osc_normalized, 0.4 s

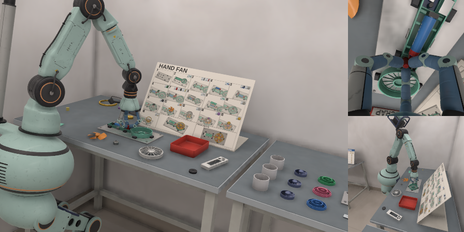R 305 -161 28, 0 2 -100, 98 -18 0, 11, tips 0 -14 132, 12 7 132, -12 7 132. Base. Camera -1092 -1137 646, 84 44 -30, 49 -87 9

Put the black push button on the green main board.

[0.000, 0.000, 0.031, 0.000, 0.000, 0.000, 0.80, 0.000, -0.009, 0.007, 0.006, 0.007, 0.007, 0.000, 0.000, 0.000, 0.000, 0.000, 0.000]
